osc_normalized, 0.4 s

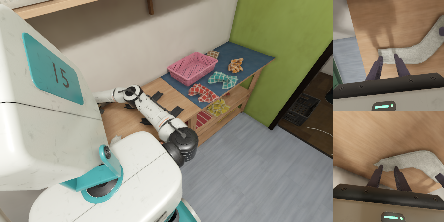R 670 -9 35, 31 14 -94, -40 91 0, 40. L 600 186 34, 10 0 -99, 0 -100 0, 40. Base. Camera -134 -81 773, 56 -35 -75, -60 -79 -9

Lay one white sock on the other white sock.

[0.000, 0.000, -0.027, 0.000, 0.000, 0.000, 0.38, 0.001, 0.000, -0.032, 0.000, 0.000, 0.000, 0.38, 0.000, 0.000, 0.000]
